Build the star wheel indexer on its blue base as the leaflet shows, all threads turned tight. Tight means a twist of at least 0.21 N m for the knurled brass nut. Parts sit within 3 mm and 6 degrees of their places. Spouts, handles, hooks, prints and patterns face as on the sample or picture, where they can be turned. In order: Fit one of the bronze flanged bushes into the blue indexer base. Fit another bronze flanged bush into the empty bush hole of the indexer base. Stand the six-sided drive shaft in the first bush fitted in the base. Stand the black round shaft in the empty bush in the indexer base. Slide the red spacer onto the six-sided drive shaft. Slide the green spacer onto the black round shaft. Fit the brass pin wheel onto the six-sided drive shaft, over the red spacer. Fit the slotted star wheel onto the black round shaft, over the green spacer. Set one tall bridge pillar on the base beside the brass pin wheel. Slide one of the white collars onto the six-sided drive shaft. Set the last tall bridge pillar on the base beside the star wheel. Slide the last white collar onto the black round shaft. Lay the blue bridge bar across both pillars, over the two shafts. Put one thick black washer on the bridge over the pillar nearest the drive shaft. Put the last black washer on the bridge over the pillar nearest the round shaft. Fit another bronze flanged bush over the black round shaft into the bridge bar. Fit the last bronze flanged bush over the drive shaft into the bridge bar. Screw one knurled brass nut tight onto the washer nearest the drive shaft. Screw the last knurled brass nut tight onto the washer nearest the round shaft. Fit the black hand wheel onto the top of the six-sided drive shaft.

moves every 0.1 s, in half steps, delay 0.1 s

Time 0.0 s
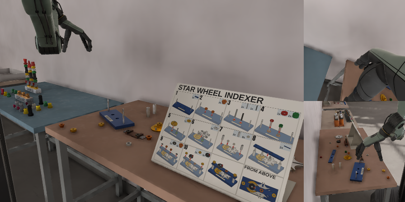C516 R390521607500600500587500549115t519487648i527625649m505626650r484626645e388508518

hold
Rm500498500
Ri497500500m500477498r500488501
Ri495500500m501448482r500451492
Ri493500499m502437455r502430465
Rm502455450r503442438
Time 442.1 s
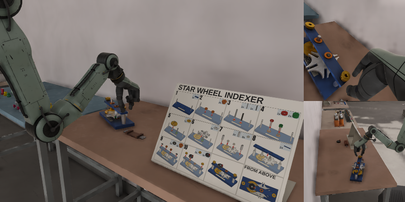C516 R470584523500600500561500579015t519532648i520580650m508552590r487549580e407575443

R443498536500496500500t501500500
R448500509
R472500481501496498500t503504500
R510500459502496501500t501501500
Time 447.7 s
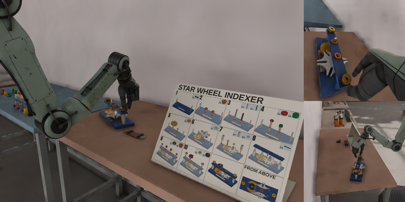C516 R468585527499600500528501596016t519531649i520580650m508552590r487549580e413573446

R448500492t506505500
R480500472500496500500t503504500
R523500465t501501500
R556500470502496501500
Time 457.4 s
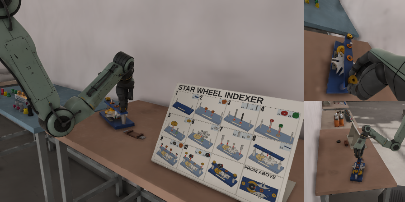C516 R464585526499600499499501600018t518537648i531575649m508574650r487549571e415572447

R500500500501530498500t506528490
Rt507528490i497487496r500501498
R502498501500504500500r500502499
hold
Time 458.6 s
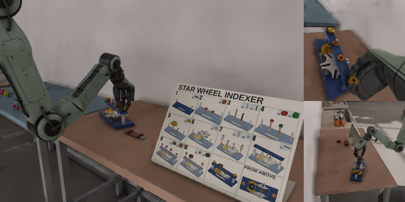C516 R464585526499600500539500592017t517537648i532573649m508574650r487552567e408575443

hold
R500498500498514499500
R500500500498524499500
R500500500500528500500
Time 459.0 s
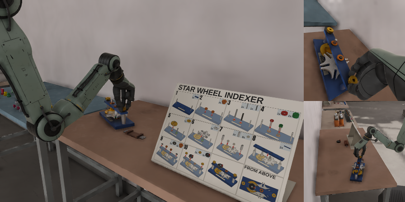C516 R464585526500600500543500590017t518537648i532573649m508574650r487552567e408575443

R501498498500526500500
R503500499500516500500
hold
hold
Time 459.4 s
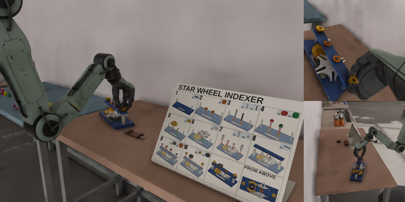C516 R464585526500600500558500582017t518537648i532573649m508574650r487552567e406575443

R500500500500514500500t510528489
R500500500500526500500
R500500500500528500500
R502498501500526500500
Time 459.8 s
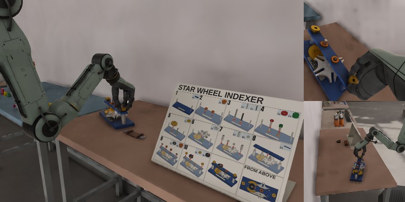C516 R464585526500600500565500576017t518538648i532573649m508574650r487552567e405575442

R503498499500518500500
hold
hold
Rt508522493i497490497m500489495
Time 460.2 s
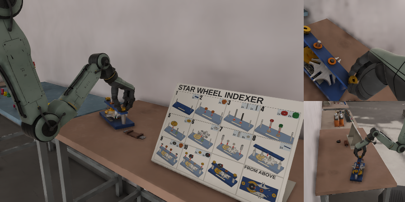C516 R464585526500600500574500568017t518537648i532573649m508575650r487552567e404575443

Rt503507498i499497499m500496498
Rt500499500i500501500m499500500
Rm499500500
R500500500t501500500i500501500m500501500
Rt501500500
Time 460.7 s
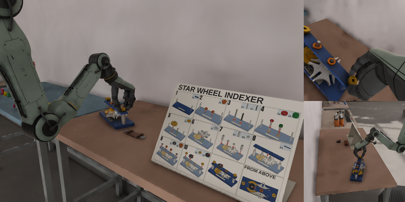C516 R464585526500600500574500567021t517535648i532575649m507575650r487552567e404575443

Rt501498500i500503500m500503500
Rt501494500i500508500m500507500r500498503
Rt501492500i499510500m500508500r500497507
Rt501495500i499506500r500497508
Ri499502501r500499507
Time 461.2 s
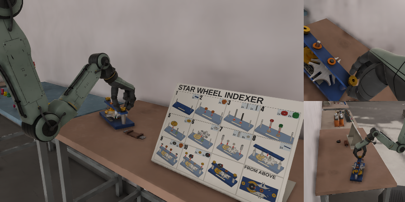C516 R464585526500600500574500567034t519529648i532583649m508582650r487550571e404575443

Rr500500505
hold
Rr500500502
hold
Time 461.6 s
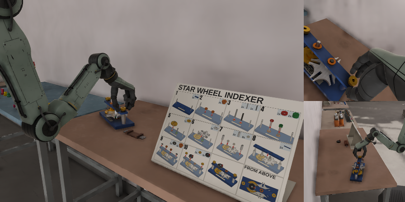C516 R464585526500600500574500567038t519527648i531585650m508585650r487549579e404575443

hold
R500490500
R500478500500498500500
R498472506500492500500
R494474513500486500500
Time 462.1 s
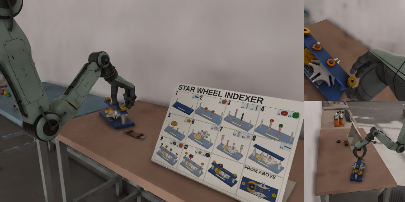C516 R464583526500600500574500568038t519527648i531585650m508585650r487549579e405575444

R484478535500478500500
R473484559500470500500
R465486575500466500500
R458490582500464500500
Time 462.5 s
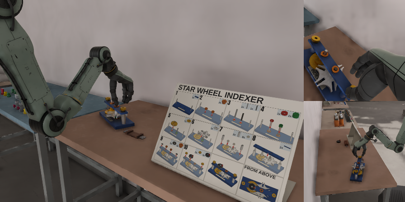C516 R461578534500600500562500579038t519527648i531585650m508585650r487549579e408573450

R454492585500466500500
R451496585500466500500
R449498584502464501500
R451500582502466501500
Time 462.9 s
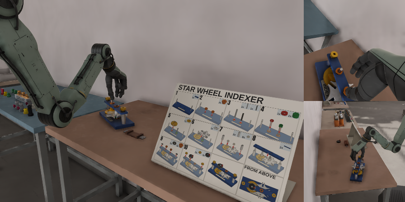C516 R451576552500600499539501592038t519527648i531585650m508585650r487549579e411569461

R457504577502468501500
R462508568502472501500
R470508552502478501500
R479508536502482501500
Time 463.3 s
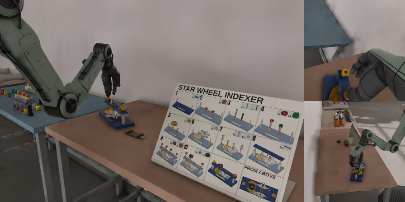C516 R440577571500600499513501599038t519527648i531585650m508585650r487549579e412563473

R487508523502488501500
R494506513502492501500
hold
hold
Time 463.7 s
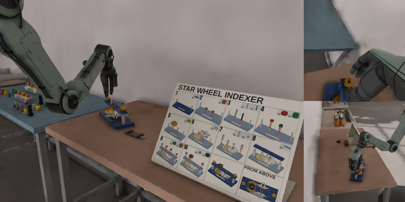C516 R438579575500600499505501600038t519527648i531585650m508585650r487549579e413562475

R500500500
hold
Ri500499500m500498500
R498508499t500501500i500498499m500499499
R498516499t501506499i500496499m500497499r500500498
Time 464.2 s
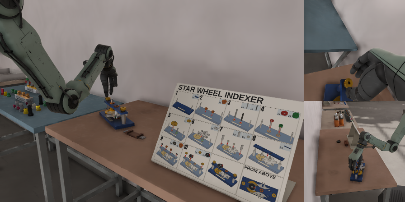C516 R438579575500600500505500600037t519527648i531584650m508584650r487549579e412562475

R498522499t500502500i500499500m501500500r500499500
R500526500t500502500i500499500m500499500
R500522500t500505499i500497499m500497499r500500498
R500514500t500499500i500501500m500500501r500500501
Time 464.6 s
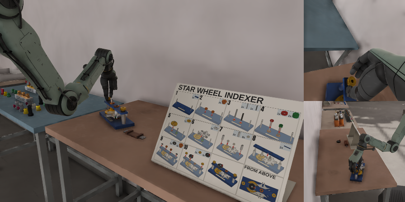C516 R437584575500600499504501600032t519531648i531582650m508583649r487548579e412563473

R500506500t500497501
Rm500502501r500500502
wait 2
Rt500504500i500497500m500496500
Rt500506500i500496500m500495500
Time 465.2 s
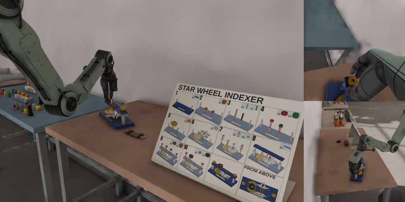C516 R437585575500600500505500600035t519529649i531583650m508583650r487548580e412564473

Ri500496500m500495500
Rt500505500i500496500m500494500
Rt500504500i500496500m500495500
Rt500499500i500496500m500494500
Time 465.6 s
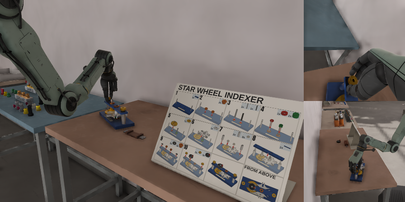C516 R437585575500600500505500600023t519535649i531577650m508576650r487548580e412564473

Ri500496500m500500499
Rt500502499i500501500m500498499
Rt501515497i499495499m500493497r500500498
Rt502523494i498491497m499488496r500500496
Rt502523493i499490496m499488495
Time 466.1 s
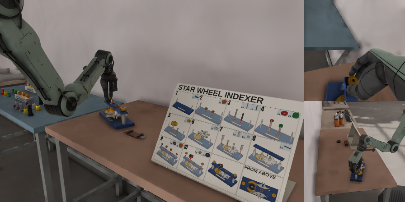C516 R437585575500600500504500600020t519535649i531575650m508575650r487548579e412564473

Rt502523492i499489496m499487494r500500496
Rt503526491i498488496m500486494r500500497
Rt503529489i498487495m500485493r500500497
Rt503522493i498490497m500488495r500501497
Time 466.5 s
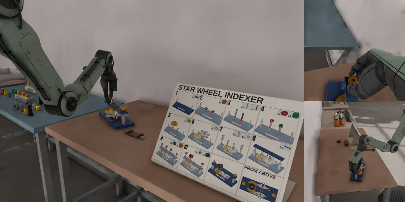C516 R437585575500600500504500600018t519537648i531574649m508574650r487548574e412564473

Rt503524492m499487495r500501497
Rt503523493r500501497
R500500500500510500500t503524492r500501497
R500500500500526500500t503527490i498488496m499485493
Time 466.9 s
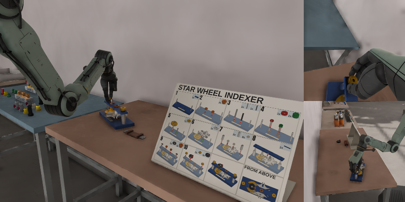C516 R438585575500600500505500600018t519537649i531574649m508574650r487549570e411564473

R498498499501536498500t504530488i498486495m499484492r500501498
R499500502501538498500t505530489r500502499
R499500502500538500500m500484493
R500498500500540500500t509529489
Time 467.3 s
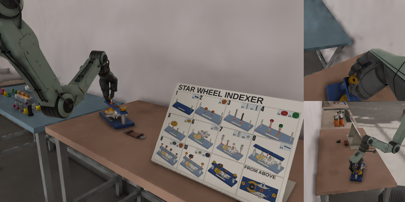C516 R437585575500600500527500596016t515538648i532573649m507574649r487551568e408565471

R502498501500540500500
R502498501500540500500
R503498499498530499500
R500500500498514499500t512530489m500483492
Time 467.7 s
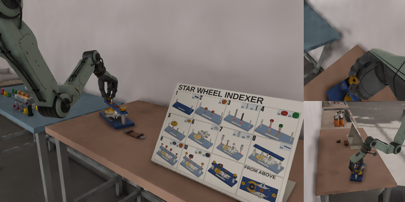C516 R437585575499600500554500584016t514538648i532572649m507574650r487552568e405565472

hold
R501498498500502500500
hold
Rt507516496i498494498m499491496
Rt499500500i500499500m499500500
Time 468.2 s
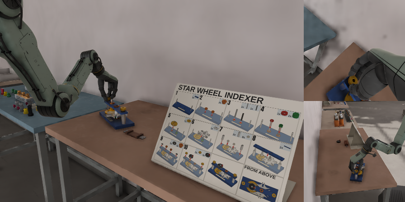C516 R437585575500600500559500580019t513536648i532573649m508576651r487552568e404565473

Rt500499500i500501500m500501500
hold
Rt501500500i500501500
Rt501500500i500501500m500501500
Rt501495500i500505500m500505500r500500501
Rt504491500i500510500m500509499r500498505
Rt504490500i499513500m500509499r500497508
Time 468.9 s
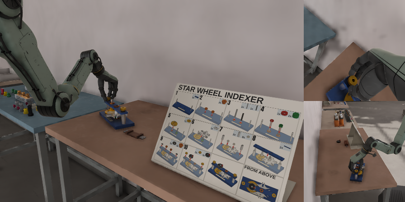C516 R437585575500600500560500580027t514533648i532577649m509580650r487552568e404565473

Rt504494500i499507500r500497508
Rt502498500r500499506
Rr500500504
Rt501500500r500500502
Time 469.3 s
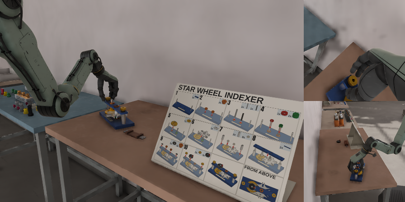C516 R437585575500600500560500580043t518525648i531587649m509587650r487548578e404565473

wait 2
R500498500
R500488500e500488500
R500474500e498474499
R500462500e500462500
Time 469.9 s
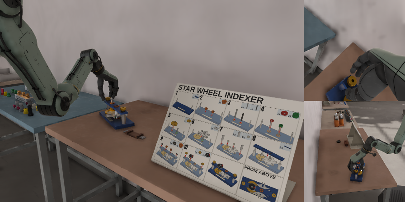C516 R437583575500600500560500580042t519525648i531586649m509587650r487548579e404564473

R498454499e499458502
R500448500e501456503
R500452500e501458503
R500458500e500460500
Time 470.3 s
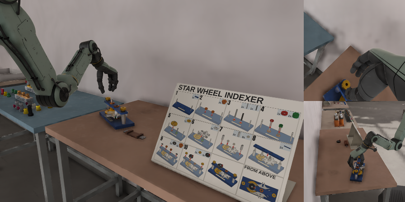C516 R437572575500600500560500580042t519525648i531586649m509587650r487548579e404555474

R500460500e500460500
R500460500e500460500
R500460500e500460500
R500462500e500460500
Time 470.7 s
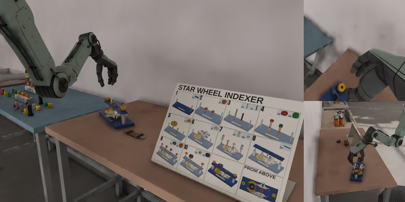C516 R437563575500600500560500580042t519525648i531586649m509587650r487548579e404546474

R500462500e499460497
R500460500e500458500
R500458500e500458500
R500460500e500460500
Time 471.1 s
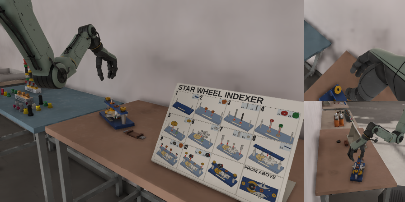C516 R437553575500600500560500580042t519525648i531586649m509587650r487548579e404534474

R500464500e499462497
R500474500e499464494
R500488500
hold
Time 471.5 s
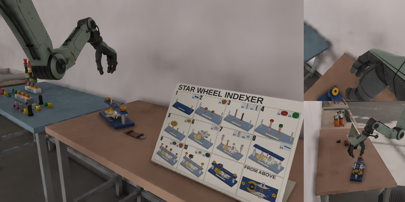C516 R437548575500600500560500580042t519525648i531586649m509587650r487548579e404528473

hold
hold
hold
R504500493500504500500t500499500i499502500m500501500
